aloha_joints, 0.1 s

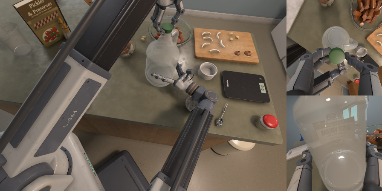R joints -20 74 266 92 -82 -7, 623 294 99, -19 98 0, 97 19 -16, 126, tips 0 -66 150, 12 80 144, -12 83 141. L joints 15 114 225 0 -114 159, 619 324 311, 0 0 -100, 99 -11 0, 31, tips 0 33 145, 12 -15 146, -12 -17 146. Torso joints 692. Camera 277 -5 667, 28 37 -88, 81 -59 1
[0.266, 1.994, 0.225, 0.004, -1.997, 2.772, 0.25, 0.000, 0.033, 0.145, 0.012, -0.015, 0.146, -0.012, -0.017, 0.146, -0.346, 1.289, 0.266, 1.611, -1.425, -0.124, 1.00, 0.000, -0.066, 0.150, 0.012, 0.080, 0.144, -0.012, 0.083, 0.141, 0.692]

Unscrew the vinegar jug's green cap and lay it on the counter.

[0.265, 1.995, 0.226, 0.004, -1.998, 2.771, 0.13, 0.000, 0.001, 0.134, 0.012, 0.010, 0.134, -0.012, 0.009, 0.134, -0.347, 1.289, 0.266, 1.610, -1.427, -0.126, 0.92, 0.000, -0.027, 0.155, 0.012, 0.041, 0.153, -0.012, 0.065, 0.148, 0.692]
